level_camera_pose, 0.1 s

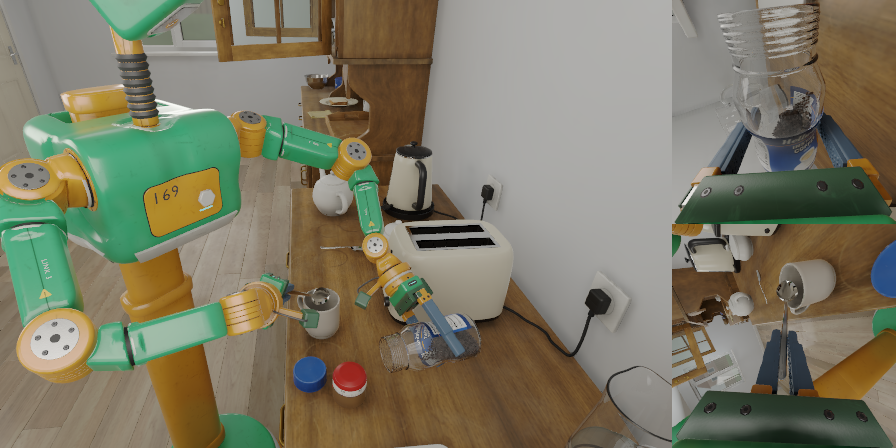R -92 486 588, 14 54 83, -34 82 -47, 10. L 196 529 475, 50 48 -72, -15 87 47, 73. Camera 1419, 0 49 87, 100 -1 0
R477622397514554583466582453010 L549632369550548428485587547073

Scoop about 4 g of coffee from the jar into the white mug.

R477621397515551585463582457000 L549632369550548428485587547064
